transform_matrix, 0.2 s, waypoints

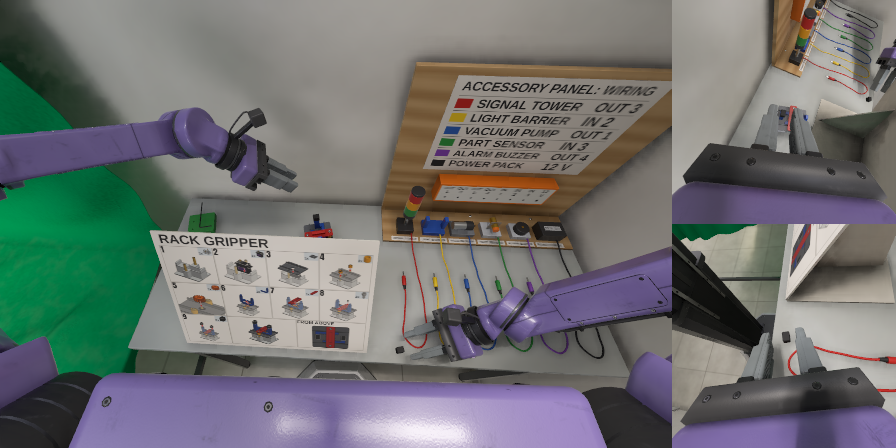R 216 -166 909, -15 69 -71, 98 21 0, 33. L 517 115 1086, 14 -69 -71, -98 -21 1, 20. Base. Head 1 58. Camera 119 2 1538, 54 1 -84, 3 -100 0
right matrix: -0.149 0.977 -0.150 0.216 0.689 0.212 0.693 -0.166 0.709 0.000 -0.705 0.909; gripper: 0.033
left matrix: 0.150 -0.978 0.143 0.517 -0.690 -0.207 -0.694 0.115 0.708 0.005 -0.706 1.086; gripper: 0.020
base: 0.000 0.000 0.000
head: 0.026 1.004

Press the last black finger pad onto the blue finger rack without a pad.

right matrix: -0.146 0.978 -0.147 0.211 0.693 0.207 0.691 -0.148 0.707 -0.001 -0.708 0.882
